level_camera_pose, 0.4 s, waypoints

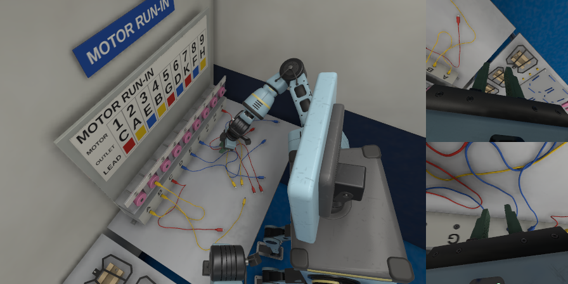R 39 1017 659, -38 93 2, -3 1 -100, 30. L 6 765 70, -10 100 0, -2 0 -100, 30. Base. Camera 1910, 0 83 57, 100 1 0
R510754415462593502497501400030 L501691268490600500498500400030 B500500500

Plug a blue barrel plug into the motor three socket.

R520754408485598490558501418030 L501691268490599500498500400030
